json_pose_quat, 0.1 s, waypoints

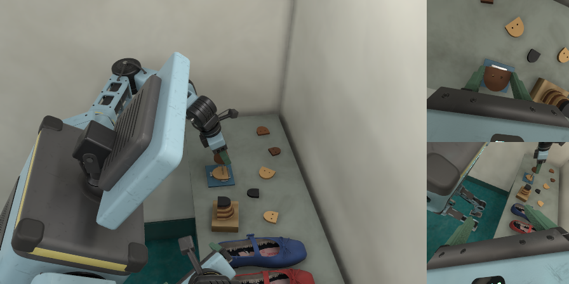R 308 -168 1060, -14 74 -66, 84 44 32, 110. L 475 348 873, 36 3 -93, 6 -100 -1, 55. Base. Camera 281 -626 1800, 12 74 -66, 99 -16 0
{"right": {"position": [0.308, -0.168, 1.060], "rotation": [0.252, -0.418, -0.810, -0.325], "gripper": 0.110}, "left": {"position": [0.475, 0.348, 0.873], "rotation": [0.010, -0.983, -0.027, -0.183], "gripper": 0.055}, "base": [0.000, 0.000, 0.000]}

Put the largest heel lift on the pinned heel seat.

{"right": {"position": [0.309, -0.168, 1.060]}, "left": {"position": [0.470, 0.343, 0.867], "rotation": [-0.001, -0.983, 0.015, -0.183], "gripper": 0.045}, "base": [-0.001, 0.000, 0.001]}
